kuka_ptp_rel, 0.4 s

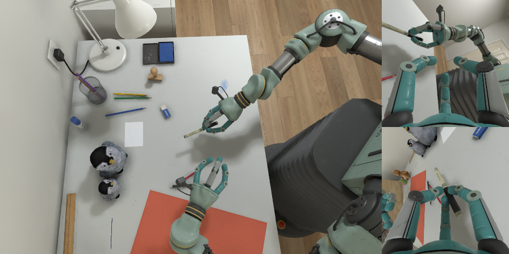R joints 83 6 -111 88 47 -19 -128, 520 215 96, 26 79 -56, -17 -53 -83, 12, tips 0 -13 147, 13 7 147, -12 7 147. L joints -4 58 8 99 -67 87 -105, 399 316 187, 26 -96 -13, 4 -13 99, 39, tips 0 28 147, 24 -14 147, -23 -14 146. Torso joints 307. Camera 391 480 962, 19 -24 -95, -75 -66 2

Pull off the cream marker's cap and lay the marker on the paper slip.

R: PTP_REL {A1 13.17, A2 1.21, A3 -18.84, A4 2.38, A5 -9.50, A6 32.19, A7 -6.60}
R: GRIP(0.2)
R: SET_index({index_x -1.2, index_y -0.5, index_z -0.6})
R: SET_middle({middle_x 1.0, middle_y -0.1, middle_z -0.2})
L: PTP_REL {A1 3.00, A2 -3.50, A3 -4.93, A4 1.91, A5 -2.66, A6 -4.55, A7 2.83}
L: GRIP(39.1)
